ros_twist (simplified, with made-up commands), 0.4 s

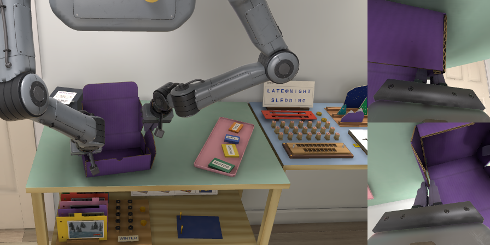R 196 -115 129, 54 15 -82, -11 99 11, 9. L 194 106 43, 70 8 -71, -9 100 3, 14. Base. Camera -1019 105 870, 83 -23 -50, -22 -97 8

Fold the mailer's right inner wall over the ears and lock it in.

right_twist: {linear: {x: 0.032, y: -0.076, z: 0.040}, angular: {x: 0.19, y: -0.41, z: 0.28}}
right_gripper: {position: 0.055}
left_twist: {linear: {x: 0.000, y: 0.000, z: 0.000}, angular: {x: 0.00, y: 0.00, z: 0.00}}
left_gripper: {position: 0.011}
cmd_vel: {linear: {x: 0.000, y: 0.000}, angular: {z: 0.000}}
